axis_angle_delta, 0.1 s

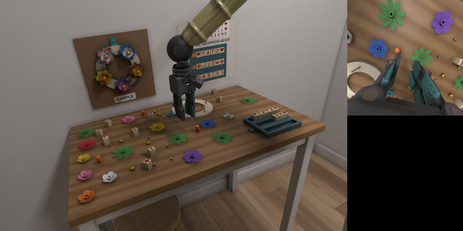R 729 -3 865, -1 0 -100, 2 100 0, 31. Base. Camera 123 391 1235, 77 -44 -46, -53 -84 -9

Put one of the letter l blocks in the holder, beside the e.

position: 2.9 5.0 -0.1; rotation: 0.01 -0.02 -1.00 19.2
base: 0.0 0.0 0.0
